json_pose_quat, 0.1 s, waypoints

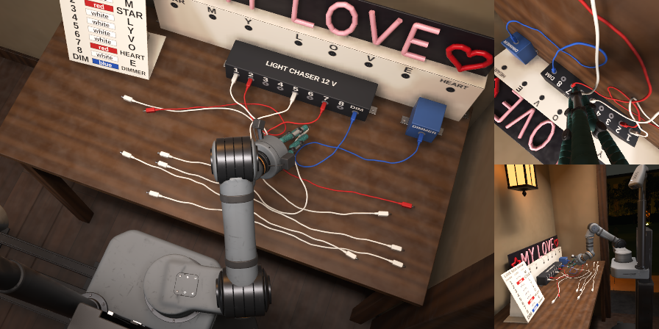R 584 -135 87, 80 -33 -50, -46 19 -86, 16. Base. Camera -74 -238 1522, 34 14 -93, 35 -94 -1
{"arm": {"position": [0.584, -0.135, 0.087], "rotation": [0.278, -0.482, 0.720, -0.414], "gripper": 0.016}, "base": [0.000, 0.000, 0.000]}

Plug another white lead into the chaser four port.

{"arm": {"position": [0.625, -0.045, 0.087], "rotation": [0.337, -0.584, 0.642, -0.367], "gripper": 0.009}, "base": [0.000, 0.001, -0.001]}
